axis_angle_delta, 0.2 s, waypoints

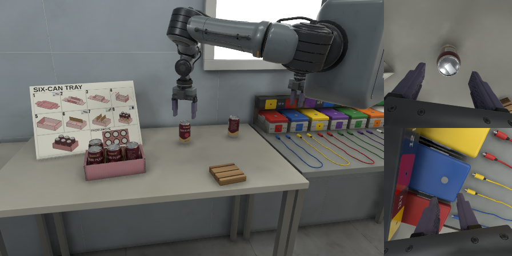R 339 -342 149, 0 0 -100, -100 -2 0, 32. L 572 193 140, 0 0 -100, -89 -47 0, 78. Base. Camera -292 895 511, 70 -61 -36, -65 -76 2

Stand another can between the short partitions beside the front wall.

right position: 0.0 0.0 0.0
left position: 0.0 -0.1 -0.3; rotation: 0.00 0.00 -1.00 4.5
base: 0.0 0.0 0.0
